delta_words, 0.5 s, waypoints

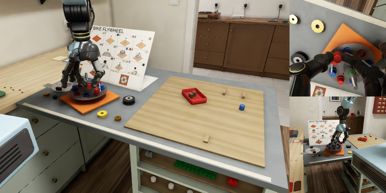R -236 354 779, -1 100 0, -98 -1 21, 14, tips 0 -20 175, 30 95 176, 0 17 178, -30 95 176. Camera 474, -1 48 88, 100 2 0

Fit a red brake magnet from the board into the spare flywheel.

R left 69 down 10 away 37 ccw 19 close 14t500514495i500500500m500479491r500500500
